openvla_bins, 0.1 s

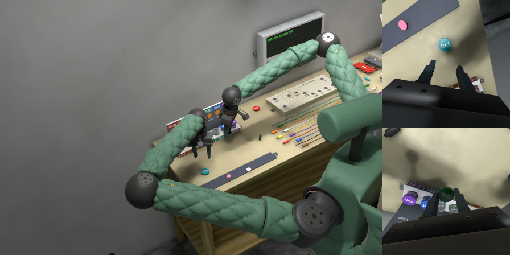R 174 18 1921, -3 75 66, -39 60 -70, 37. L 51 125 1817, 11 78 61, -97 -3 23, 51. Base. Camera 1279, -12 -79 -61

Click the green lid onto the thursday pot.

112 126 134 130 126 132 61 130 139 126 128 128 128 118 128 128 128
